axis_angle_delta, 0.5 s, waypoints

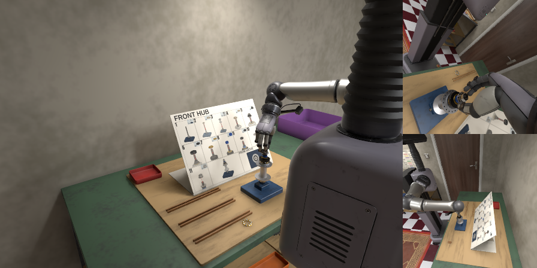R 396 -359 183, 0 -1 -100, -19 98 -1, 23, tips 12 21 104, 20 57 105, 5 57 105, -8 34 52. Base. Camera -14 343 549, 67 -65 -37, -70 -72 -1

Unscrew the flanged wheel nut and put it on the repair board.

position: -0.1 0.2 0.0; rotation: 0.01 0.00 -1.00 65.8; gripper: 2.4; thumb: 0.0 -0.1 0.0; index: 0.0 0.1 0.0; middle: 0.0 0.1 0.0; ring: 0.0 0.0 0.3
base: 0.0 0.0 0.0
